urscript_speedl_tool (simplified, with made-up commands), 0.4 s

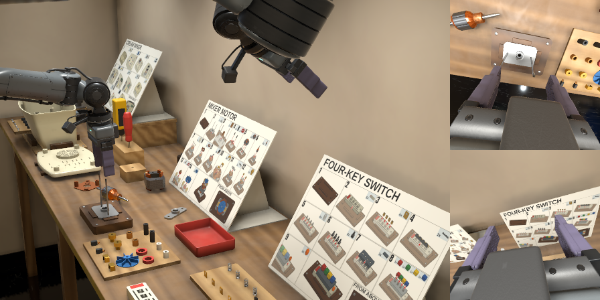R 153 239 1173, 66 65 37, 42 10 -90, 94. L -330 554 1567, 4 100 3, 45 0 -89, 76. Base. Camera 720, 0 31 95, 100 0 0

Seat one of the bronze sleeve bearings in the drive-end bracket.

right: speedl(in_tool([0.000, 0.000, 0.000, 0.00, 0.00, 0.00]), a=5)
right: rq_move(0)
left: speedl(in_tool([0.028, 0.191, 0.035, -0.01, 0.60, 0.00]), a=5)
left: rq_move(157)
set_base([0.000, 0.000, 0.000])
